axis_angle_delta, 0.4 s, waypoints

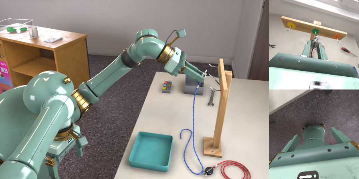R 401 -95 87, 0 0 -100, 0 -100 0, 110. L 721 242 298, 85 15 -50, 17 -98 0, 23. Camera 830 -545 671, -35 80 -48, 92 40 -2

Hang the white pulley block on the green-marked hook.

left position: 2.0 0.5 -1.5; rotation: 0.07 -0.99 -0.10 3.3; gripper: 0.0
